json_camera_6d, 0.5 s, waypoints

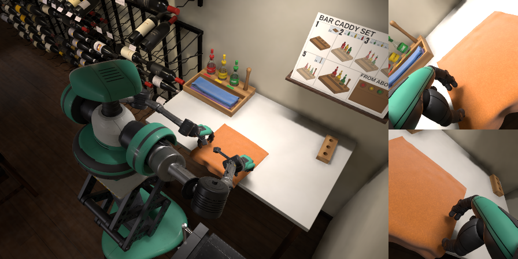R 220 193 1303, 1 63 77, 71 -55 44, 46, tips 15 16 124, 24 77 125, 7 78 125, -10 40 66, -21 39 59. L 56 69 1406, 2 63 77, -75 52 -41, 47, tips 15 -16 125, 24 -77 126, 6 -78 125, -10 -40 66, -21 -39 60. Base. Camera 1169, -1 -64 -77
{"right": {"position": [0.220, 0.193, 1.303], "rotation": [-0.706, -0.543, 0.455, 0.708, -0.553, 0.439], "gripper": 0.046, "thumb": [0.015, 0.016, 0.124], "index": [0.024, 0.077, 0.125], "middle": [0.007, 0.078, 0.125], "ring": [-0.010, 0.040, 0.066], "little": [-0.021, 0.039, 0.059]}, "left": {"position": [0.056, 0.069, 1.406], "rotation": [0.661, 0.573, -0.484, -0.750, 0.519, -0.410], "gripper": 0.047, "thumb": [0.015, -0.016, 0.125], "index": [0.024, -0.077, 0.126], "middle": [0.006, -0.078, 0.125], "ring": [-0.010, -0.040, 0.066], "little": [-0.021, -0.039, 0.060]}, "base": [0.000, 0.000, 0.000]}

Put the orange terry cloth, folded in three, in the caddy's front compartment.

{"right": {"position": [0.223, 0.194, 1.310], "rotation": [-0.707, -0.541, 0.456, 0.707, -0.553, 0.441], "gripper": 0.047, "thumb": [0.015, 0.016, 0.124], "index": [0.023, 0.078, 0.126], "middle": [0.007, 0.078, 0.125], "ring": [-0.010, 0.041, 0.066], "little": [-0.021, 0.039, 0.059]}, "left": {"position": [0.060, 0.071, 1.412], "rotation": [0.727, 0.527, -0.440, -0.687, 0.562, -0.461], "gripper": 0.047, "thumb": [0.015, -0.016, 0.125], "index": [0.023, -0.077, 0.126], "middle": [0.006, -0.078, 0.125], "ring": [-0.010, -0.041, 0.066], "little": [-0.021, -0.039, 0.060]}, "base": [0.000, 0.000, 0.000]}
